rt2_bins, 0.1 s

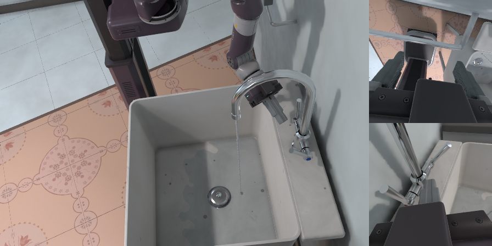R 377 -510 964, 42 -81 -42, -88 -47 1, 0. L 407 -73 1080, 0 0 -100, 0 -100 0, 94. Camera 190 -1121 1871, -9 58 -81, 99 -6 -15

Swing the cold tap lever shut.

0 123 111 122 126 128 121 255 128 128 128 128 128 128 0
